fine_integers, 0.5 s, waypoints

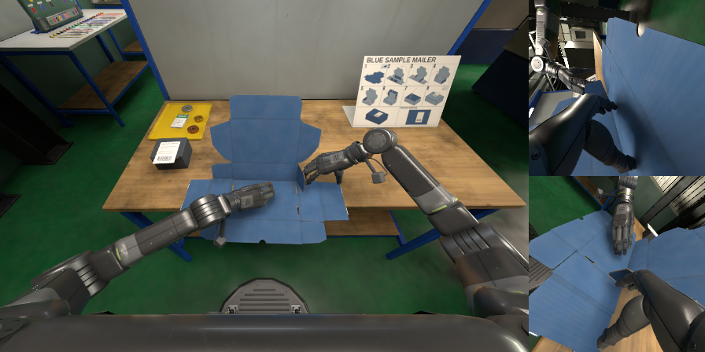R 457 -207 899, 10 0 -99, 4 100 1, 96, tips 15 -12 123, 22 97 126, 3 106 125, -13 107 122, -28 104 102. L 423 35 866, 75 -1 -66, -1 100 -3, 96, tips 16 9 123, 21 -101 126, 4 -106 125, -13 -107 122, -28 -104 102. Base. Head 0 52. Camera 70 -2 1428, 61 0 -79, 0 -100 0
45715,-20664,89881,651,30389,64,9600,1503,-1233,12297,2160,9720,12649,328,10560,12529,-1254,10670,12162,-2815,10437,10222,42313,3470,86613,-317,22961,-311,9600,1611,877,12266,2074,-10057,12573,400,-10629,12532,-1252,-10689,12155,-2812,-10438,10221,0,0,0,-8,9001

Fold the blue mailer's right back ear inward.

46393,-13856,88632,-300,29173,43,9600,1492,-1200,12307,2060,10520,12449,372,10594,12517,-1256,10666,12164,-2816,10434,10224,42290,3902,85739,-247,23074,130,8186,1764,830,12318,2575,-9093,12760,381,-10582,12511,-1252,-10690,12154,-2812,-10438,10221,-3,22,1,-7,8997
